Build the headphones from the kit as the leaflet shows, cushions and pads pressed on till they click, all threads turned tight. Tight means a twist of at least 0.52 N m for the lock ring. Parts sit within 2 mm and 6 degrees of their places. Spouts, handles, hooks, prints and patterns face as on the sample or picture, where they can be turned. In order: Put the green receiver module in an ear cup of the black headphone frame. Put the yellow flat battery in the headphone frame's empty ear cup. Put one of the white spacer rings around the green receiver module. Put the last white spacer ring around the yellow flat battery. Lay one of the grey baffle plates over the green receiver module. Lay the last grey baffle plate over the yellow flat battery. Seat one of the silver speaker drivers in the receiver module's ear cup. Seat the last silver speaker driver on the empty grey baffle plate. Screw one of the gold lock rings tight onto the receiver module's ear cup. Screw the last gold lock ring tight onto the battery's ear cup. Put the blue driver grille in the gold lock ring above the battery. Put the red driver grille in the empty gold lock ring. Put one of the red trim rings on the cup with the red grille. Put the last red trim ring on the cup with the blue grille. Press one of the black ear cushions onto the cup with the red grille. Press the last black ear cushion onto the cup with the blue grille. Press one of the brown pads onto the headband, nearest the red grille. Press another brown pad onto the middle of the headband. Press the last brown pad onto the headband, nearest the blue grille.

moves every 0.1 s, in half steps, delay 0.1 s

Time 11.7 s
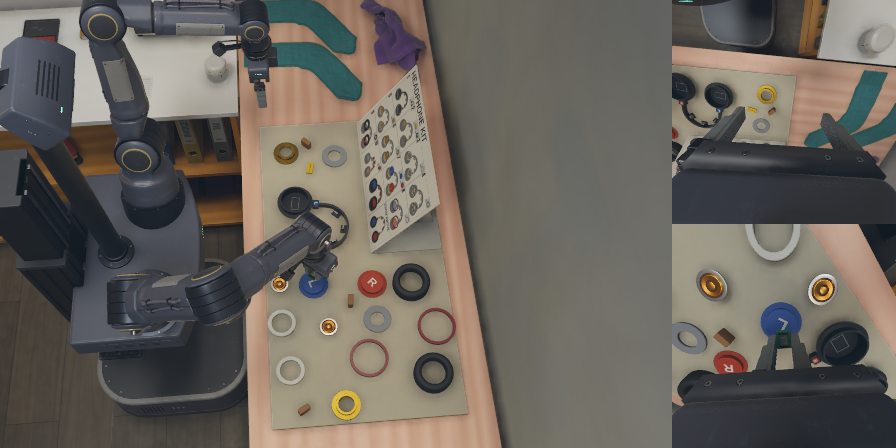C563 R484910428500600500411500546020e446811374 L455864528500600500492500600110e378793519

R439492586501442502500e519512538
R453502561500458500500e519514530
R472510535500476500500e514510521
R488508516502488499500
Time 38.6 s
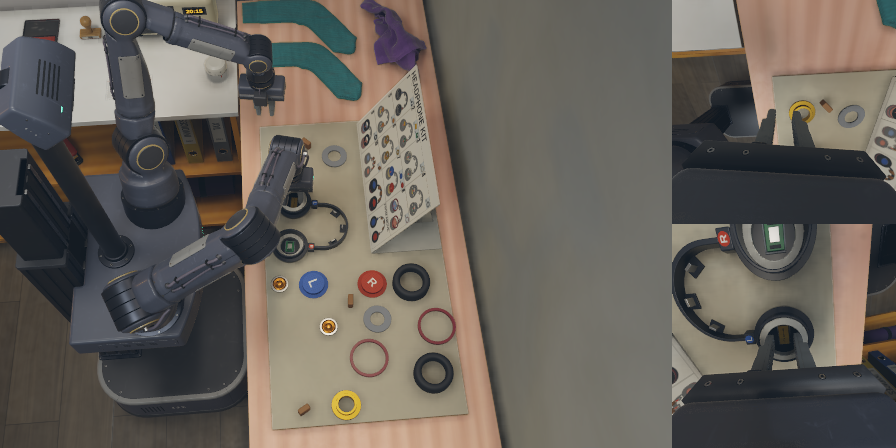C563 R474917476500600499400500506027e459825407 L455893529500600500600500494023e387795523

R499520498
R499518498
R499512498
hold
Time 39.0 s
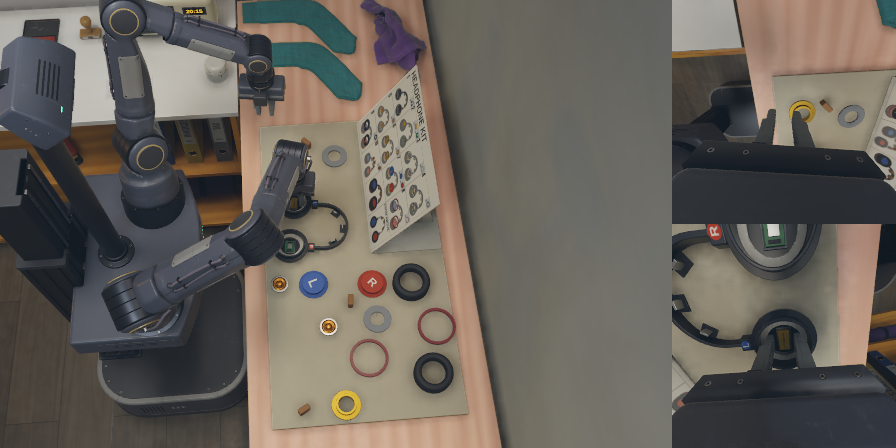C563 R474920476500600500400500506027e460827407 L455892529500600500600500494023e387795523

hold
R499500498500500500495
hold
hold
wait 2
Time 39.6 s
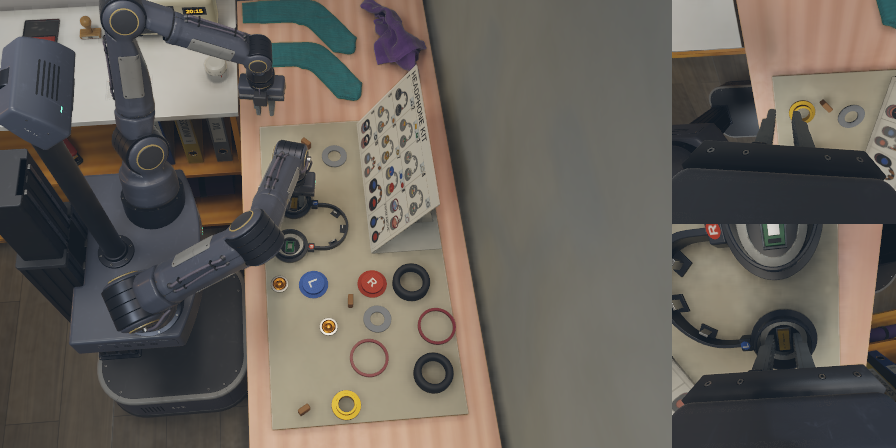C563 R474921476500600500400500506022e460827407 L455893529500600500600500494023e387795523

hold
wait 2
R499476498
R499452496
R503432489
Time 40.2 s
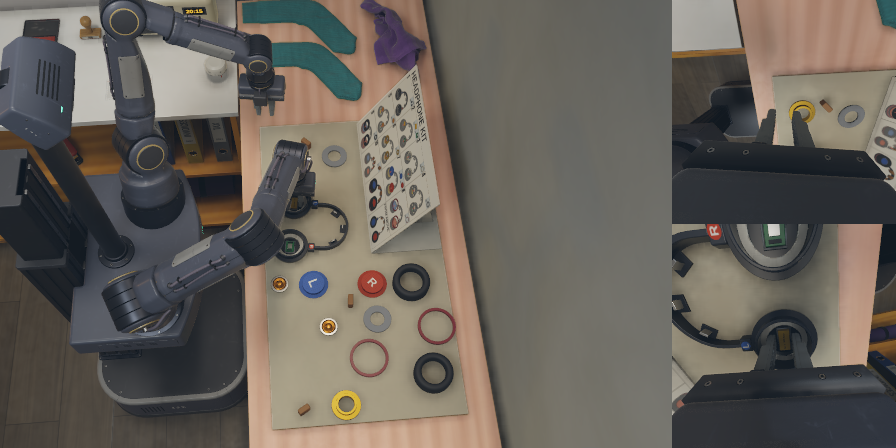C563 R474917476500600500400500506022e459825406 L455893529500600500600500494023e387795523

R512426478
R530442452
R546472427500500500485
R559496408e508500431
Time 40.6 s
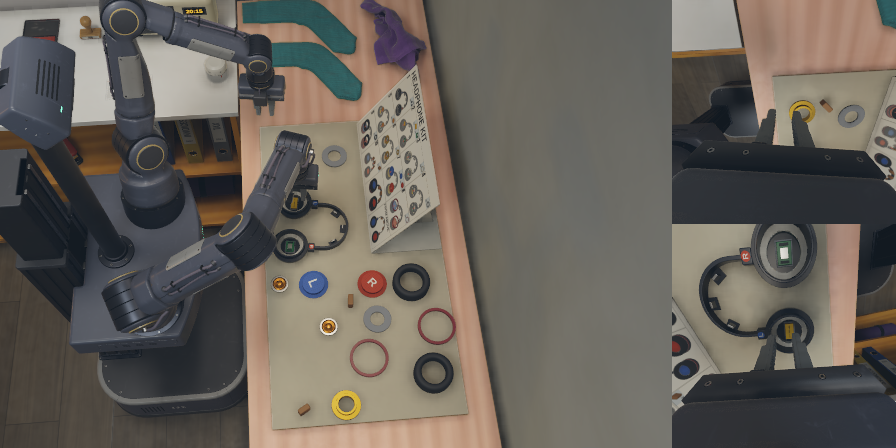C563 R479905469500600500400500506022e456820397 L455893529500600500600500494023e387795523

R564508403e510508431
R565514401e508510433
R565516401e505510438
R567516398e504512441
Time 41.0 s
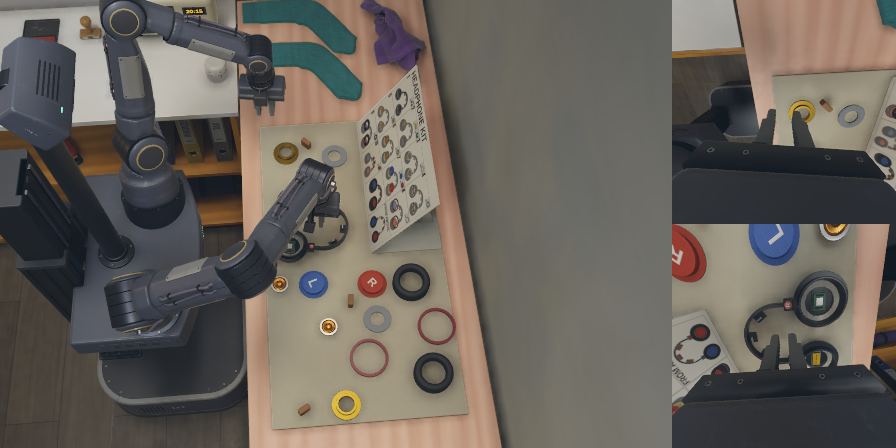C563 R492907449500600500400500506004e458821382 L455892529500600500600500494023e387795523

R565516399e501516446
R567516398e502520449
R567514398e503522453
R565514401e506524457
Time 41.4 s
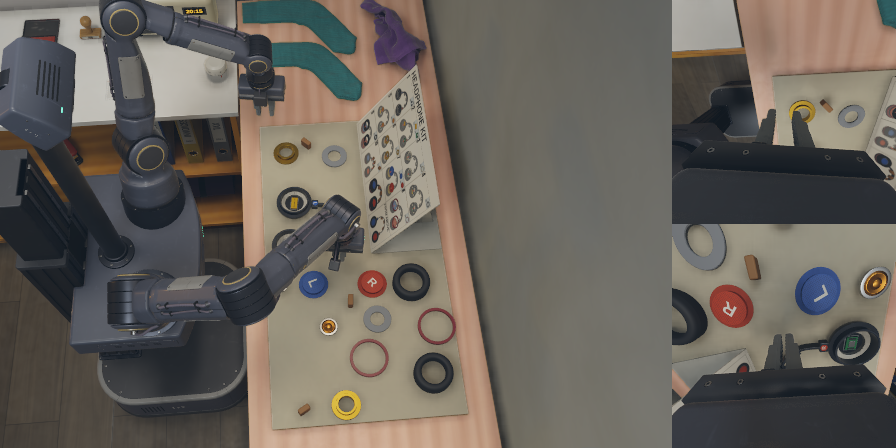C563 R506910428499600500400499506004e458825371 L455892528500600500600500494023e387795523

R565516401e508528460
R565514405e509530466
R559512408499502498500e509530473
R546510429e509526481
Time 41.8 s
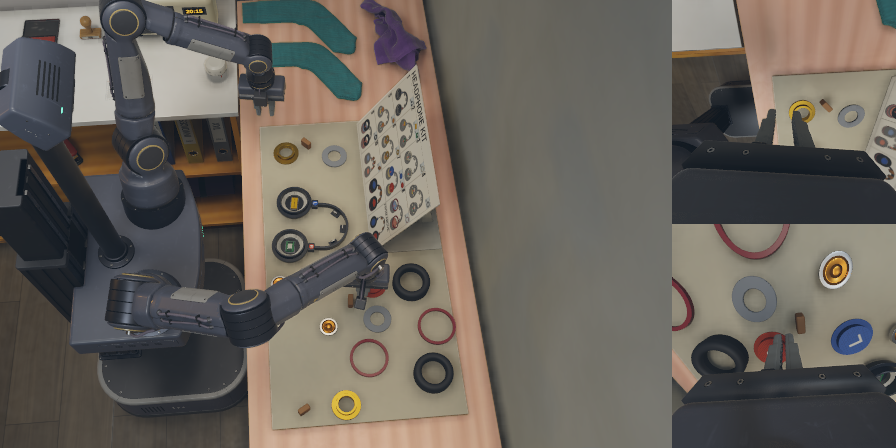C563 R521913406500600500400500506004e459831363 L455892528500600500600500494023e387795523

R532508450
R517502472
hold
hold
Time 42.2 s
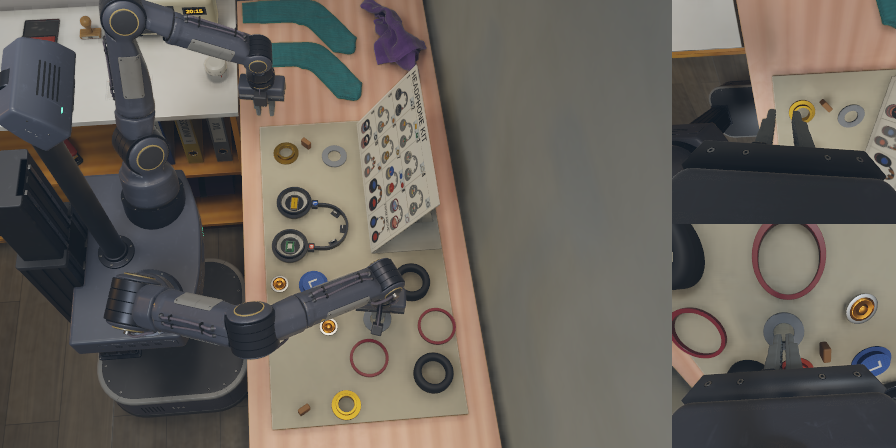C563 R526915397500600500400500507004e460834361 L455892528500600500600500494023e387795523

hold
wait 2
R499500502
hold
hold
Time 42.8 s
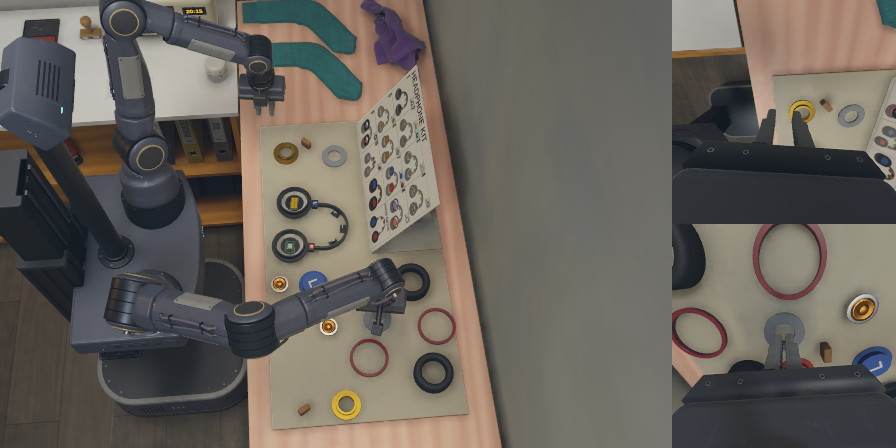C563 R526915398500600500400500507004e460834362 L455892528500600500600500494023e387795523

hold
R498512501
R496526501
R496530499
R498524499
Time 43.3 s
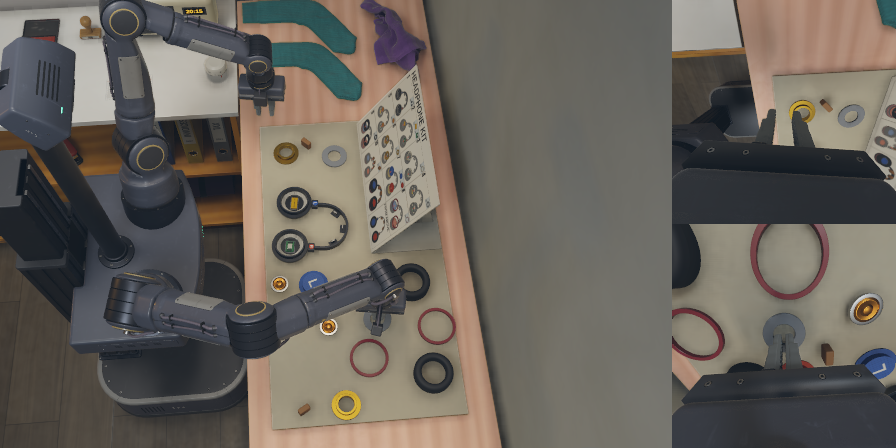C563 R526919398500600500400500507004e461835362 L455892528500600500600500494023e387795523

R498514501
R498508501500498500510
hold
R499500498500500500500
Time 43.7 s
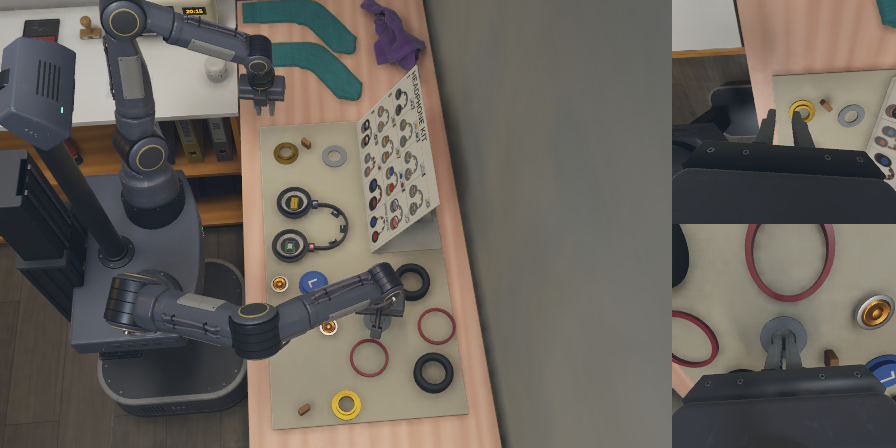C563 R526922398500600500400500506004e462836362 L455892528500600500600500494023e387795523

hold
hold
hold
hold
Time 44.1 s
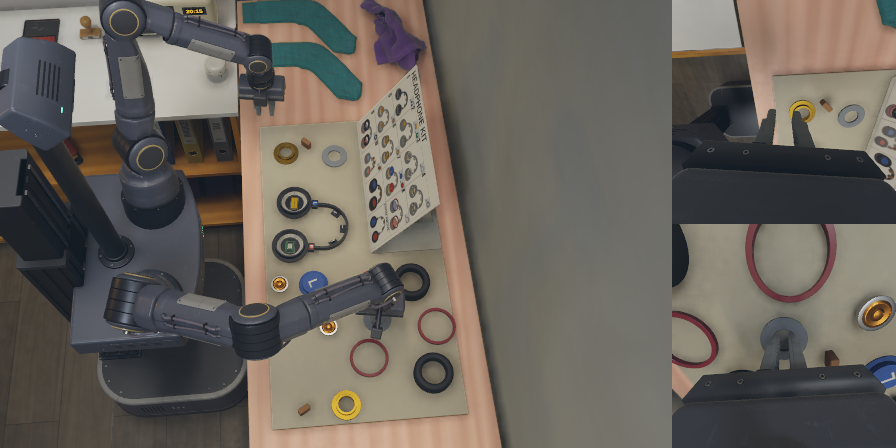C563 R526922398500600500400500506012e462837362 L455892528500600500600500494023e387795523

hold
R498476501
R493454504
R478446517499500498500
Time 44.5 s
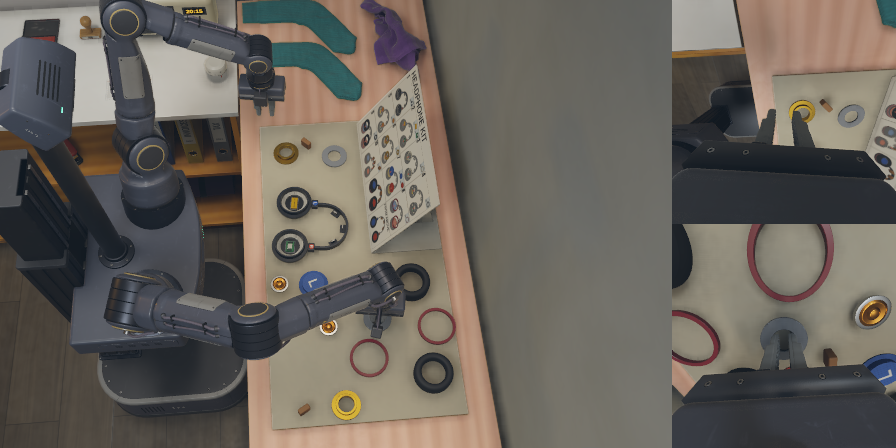C563 R526918398500600500400500506012e461834362 L455892528500600500600500494023e387795523

R458454535499500496500
R437470555501500496500
R420486570501500496500
R410492577500500494500e475460513
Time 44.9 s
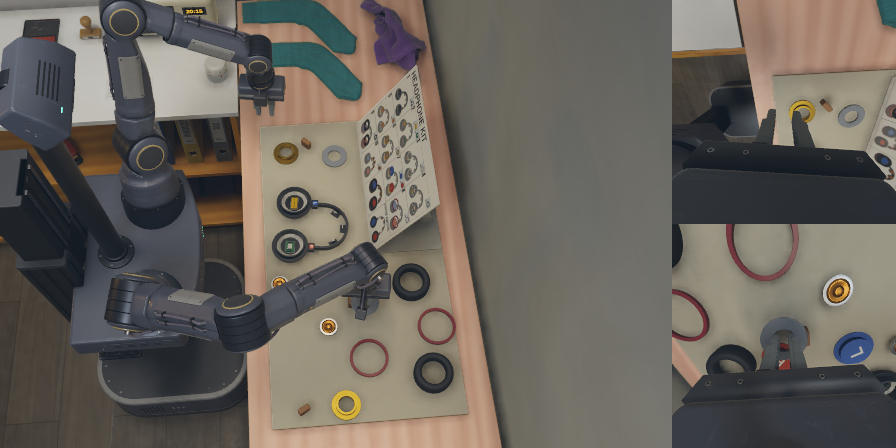C563 R514911409503600500400503506012e455824363 L455892528500600500600500494023e387795523

R408494578500500494500e476462519
R407494576500500494500e480466526
R408494578500500494500
R408494578500500494500
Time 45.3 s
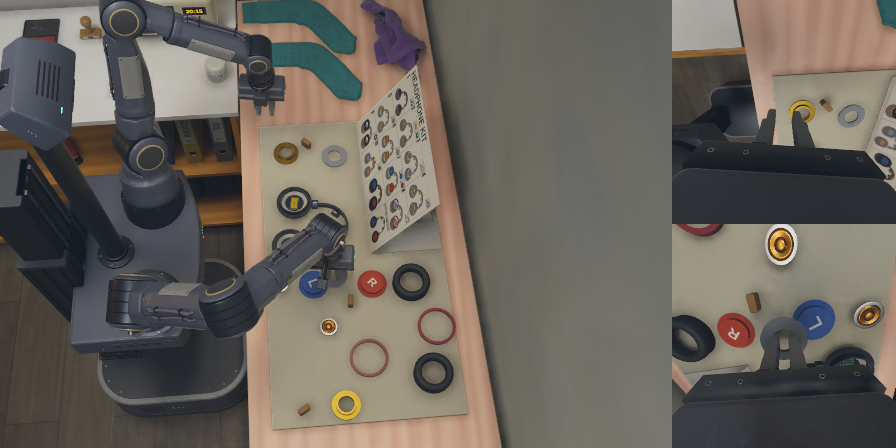C563 R495910426509600499401509506012e450816368 L455892528500600500600500494023e387795523

R408494578500500494500
R413494574501500496500
R423496565499500496500
R446504544
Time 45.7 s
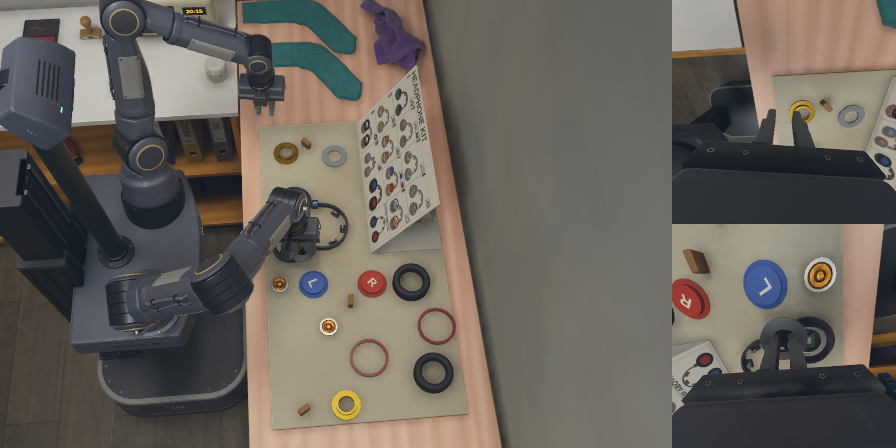C563 R477909442513599499401513506012e447811379 L455892529500600500600500494023e387795523

R468510526501500498500
R486508510502500499500
R494502502
hold
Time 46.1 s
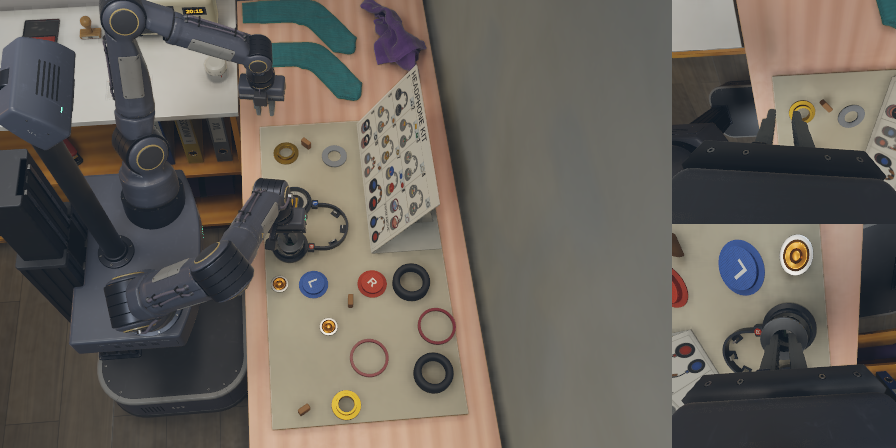C563 R473911445514599499401514506012e447811382 L455892529500600500600500494023e387795523

hold
hold
hold
R499500496
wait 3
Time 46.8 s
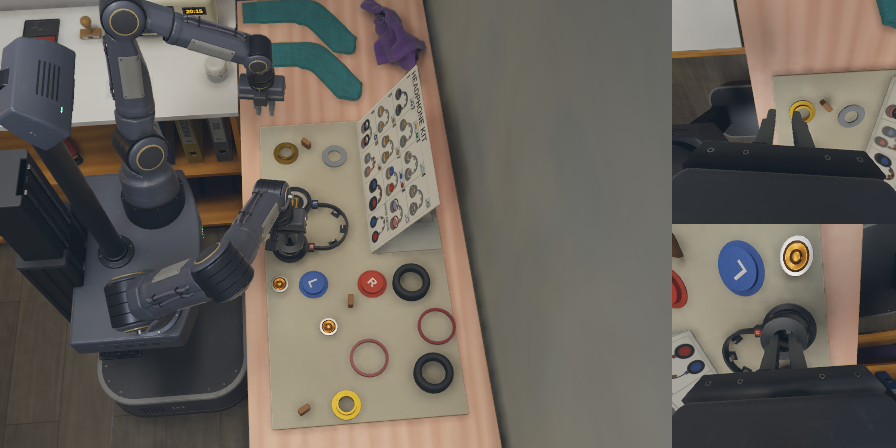C563 R473911445514599499401514506012e447811382 L455892529500600500600500494023e387795523

R498508501
R498516501499500498500
R498514499
R498508499
R493504498
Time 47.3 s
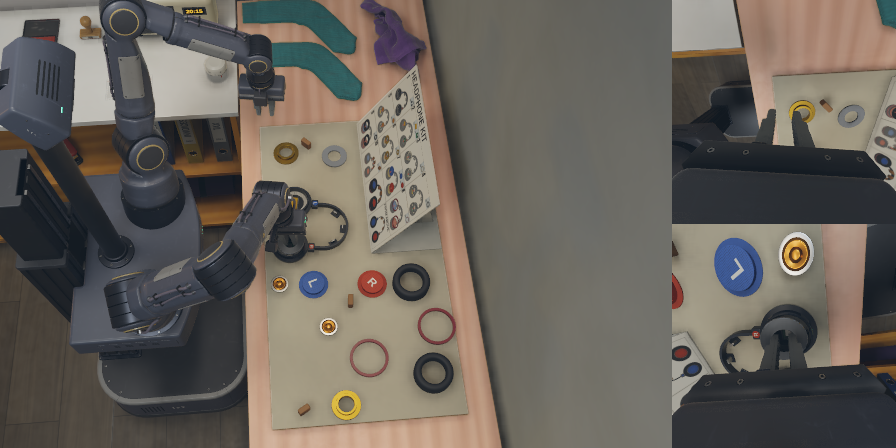C563 R473914445514599499401514506012e449811383 L455892529500600500600500494023e387795523

R487502499
R489502499501500504500
R494508500501500510500
R499512498501500518500e528528488
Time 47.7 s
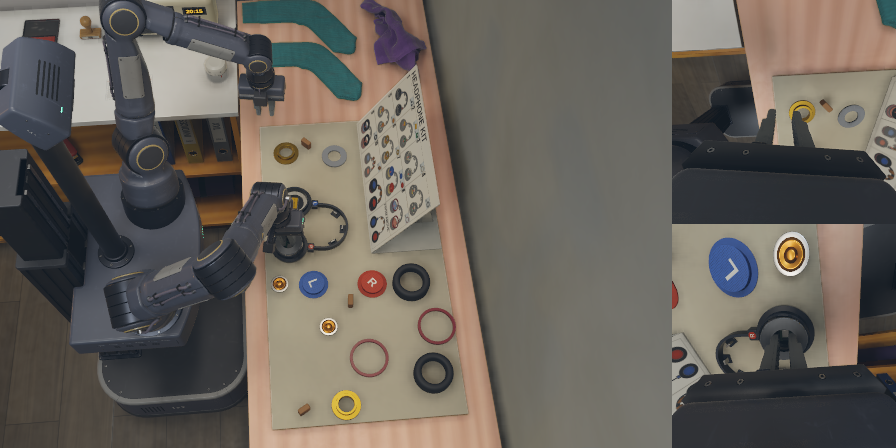C563 R471915445512599499401512506012e449812383 L455892529500600500600500494023e387795523

R502512499502500522500
R503516497500500516500
R499518498
R499512498
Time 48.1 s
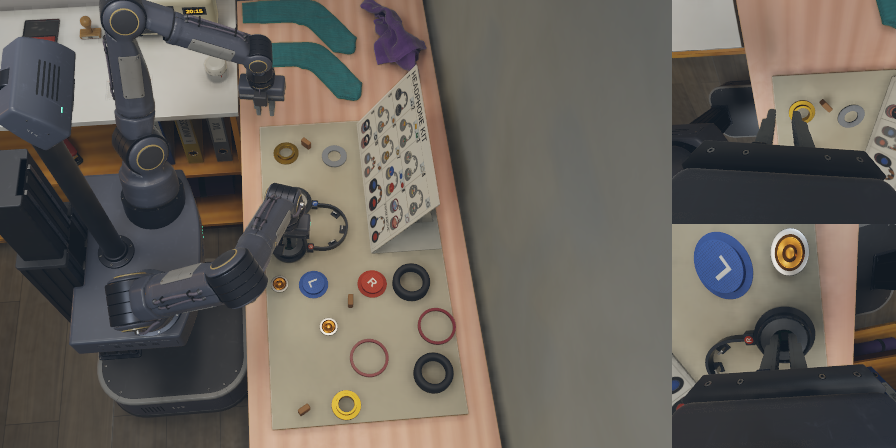C563 R472918445500600500400500506012e454818382 L455893528500600500600500494023e387795523

hold
hold
hold
R499500498499500498494
hold
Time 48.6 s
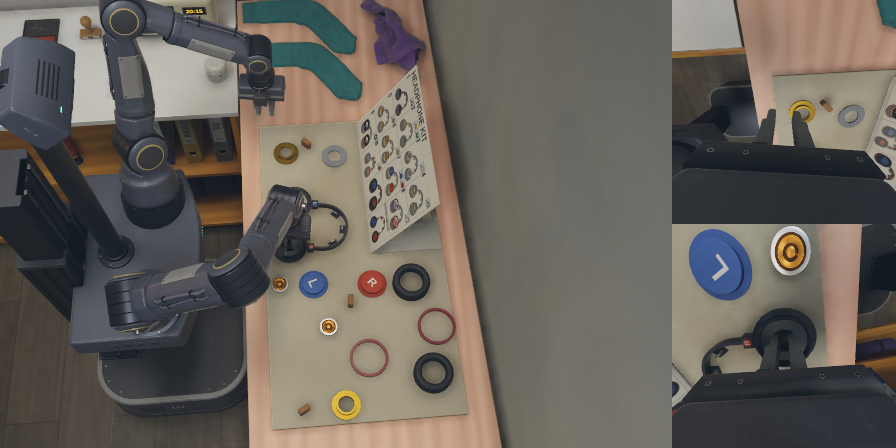C563 R472919445500600500400500506012e454818382 L455893529500600500600500494023e387795523

hold
hold
hold
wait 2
R498500499500500500505
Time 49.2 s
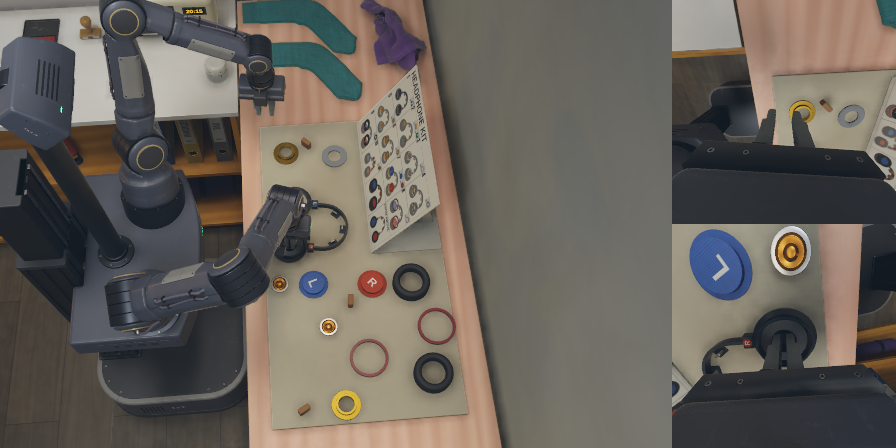C563 R472919445500600499400500506003e454818382 L455893529500600500600500494023e387795523

R498486499 L509504495500496500484
R499462496 L530514489500490500500
R498446478 L557528480500484500500
R493444444 L584542472500476500500
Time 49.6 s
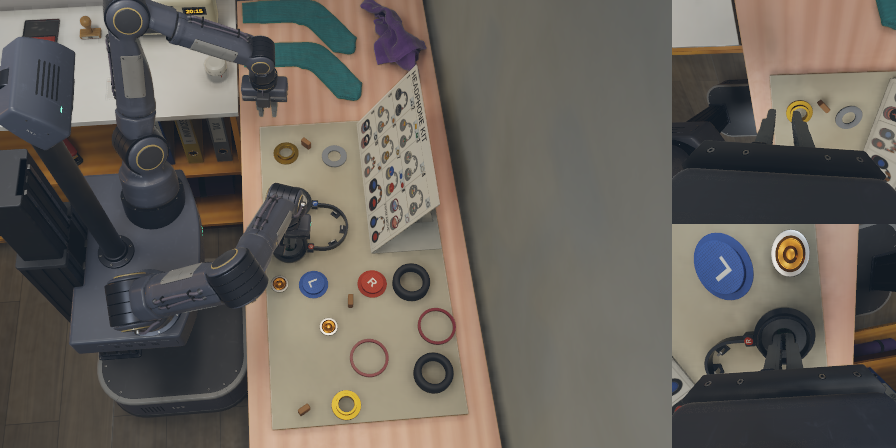C563 R472914445500600500400500506005e451815379 L460895527500600500600500499023e394797527

R490448412 L600550465500472500500
R488454389 L608552463499470498500
R485458382 L606552464499470498500
R486458375e402466424 L607554466499468498500
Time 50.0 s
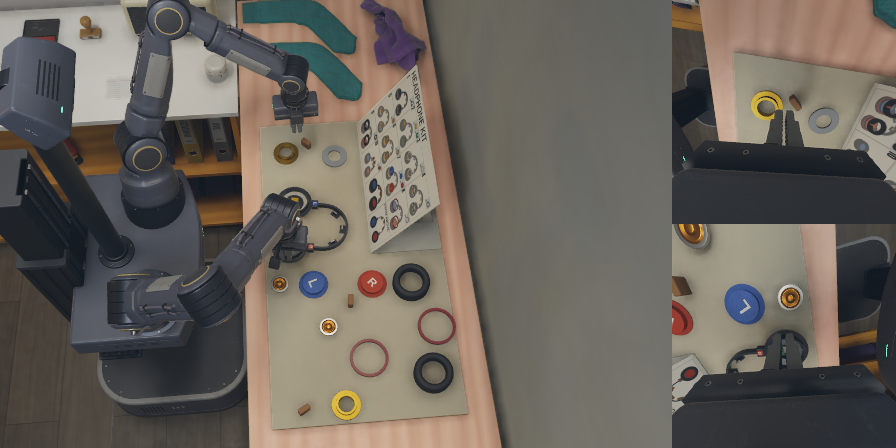C563 R470904426501600500400501506005e435806363 L481905520500600500598500519004e418807531

R486460377 L593546470502472499500
R487462379 L570534476502480499500
R487464394 L544520486499488498500
R490472420 L517508495499494498500
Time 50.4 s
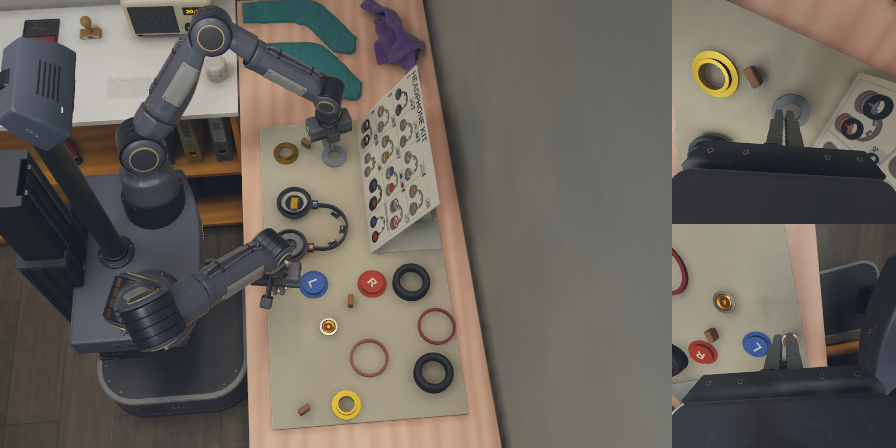C563 R467895400501600500400501506005e412799355 L499915514499600500593501536004e433816528

R494482450500500500500
R498492480
hold
R498500501
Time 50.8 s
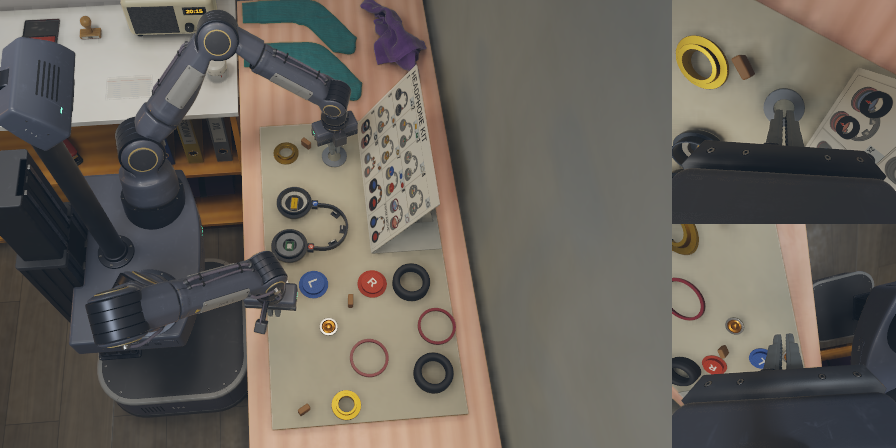C563 R466892391500600500400500506005e406797355 L500915514500600500593500538004e434817527

L498498501
L498506501
L498520499
L498530499
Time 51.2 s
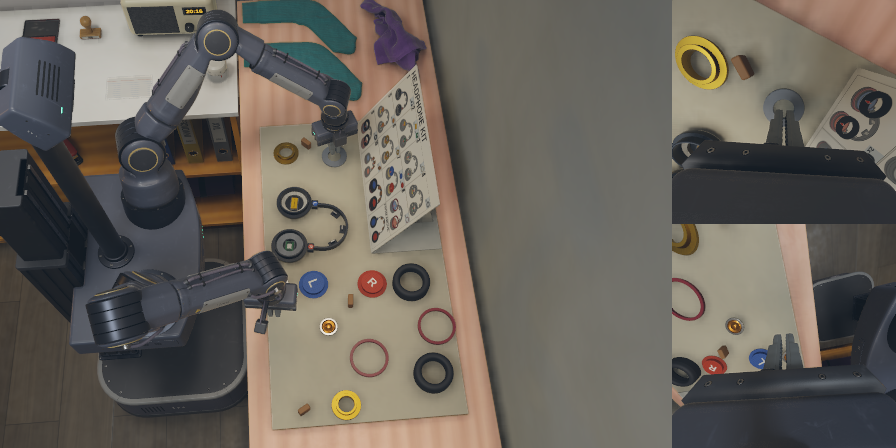C563 R466892391500600500400500506005e406797355 L500916514500600500593500538004e435818527

L499528498
L498518501
L498510501
L498504501500500500510
